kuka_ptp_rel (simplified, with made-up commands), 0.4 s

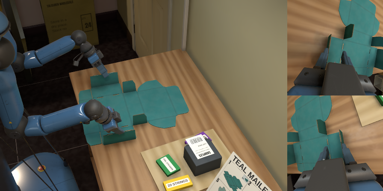R joints 21 -10 119 20 -85 -4, 452 -277 95, 49 18 -85, -17 -94 -30, 45. L joints -7 2 106 17 -83 2, 523 92 94, 39 -35 -85, -18 -94 30, 45. Torso joints 712. Base. Camera 105 -1341 1331, 29 66 -69, 91 -42 -2

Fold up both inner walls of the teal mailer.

R: PTP_REL {A1 -3.00, A2 -1.82, A3 -3.19, A4 4.96, A5 5.64, A6 2.23}
R: GRIP(45.6)
L: PTP_REL {A1 -2.45, A2 -1.50, A3 -3.20, A4 5.21, A5 5.78, A6 2.08}
L: GRIP(45.9)
SET_base({forward -0.4, left 0.1, turn_left 0.00})
